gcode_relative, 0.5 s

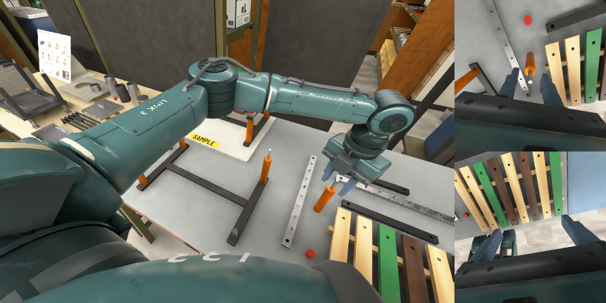R 329 -378 260, 0 0 -100, 0 -100 0, 110. L 469 -61 134, 0 0 -100, -50 -86 0, 41. Base. Head 30 45. Camera 100 40 515, 62 35 -70, 49 -87 0

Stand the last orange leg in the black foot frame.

T2 G91 G1 X-0.1 Y-0.5 Z-32.7
